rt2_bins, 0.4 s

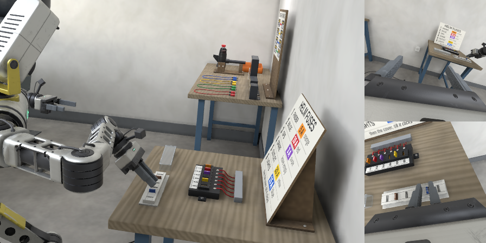R 461 -240 53, 64 -32 -70, -44 -90 0, 18. L 253 411 104, 89 -45 -7, -44 -89 8, 110. Base. Camera 172 -1259 572, 33 90 -30, 95 -32 7

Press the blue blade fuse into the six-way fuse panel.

0 128 128 125 128 128 128 214 128 128 128 128 128 128 0 128 128 128
